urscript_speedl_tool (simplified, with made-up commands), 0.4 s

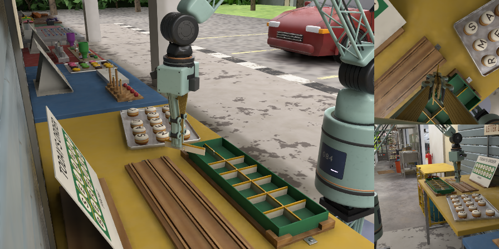R -34 442 1008, -3 100 1, 43 0 90, 2. Camera 532, 0 36 93, 100 1 0

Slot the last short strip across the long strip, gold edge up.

speedl(in_tool([-0.062, 0.064, -0.003, 0.02, 0.02, -0.75]), a=5)
rq_move(255)
